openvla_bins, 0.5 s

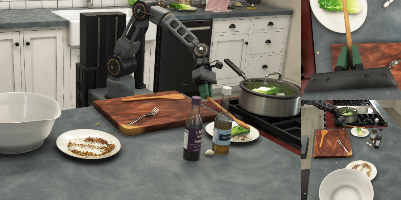R 230 -21 1932, 7 94 -32, -73 -17 -66, 11. Camera 1638, 5 -94 -33

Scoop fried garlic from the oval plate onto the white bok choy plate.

130 128 129 92 90 180 0
